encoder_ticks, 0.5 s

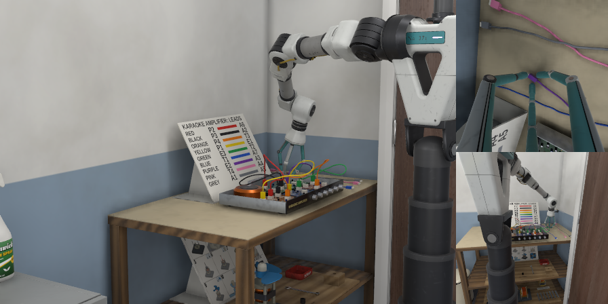R joints 122 92 99 58 -91 -46 112, -260 -833 858, 2 -33 -94, -1 94 -33, 22, tips 0 -17 200, 15 9 200, -15 9 200. Torso joints 492. Base. Camera 1645 1029 1345, -65 -75 -15, -76 65 0
3439,3100,3174,2708,1012,1521,3318,22,0,-17,200,15,9,200,-15,9,200,492,0,0,2048

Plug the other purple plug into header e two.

3443,3102,3177,2708,1011,1531,3312,21,0,-15,200,13,8,200,-13,8,200,492,0,0,2048
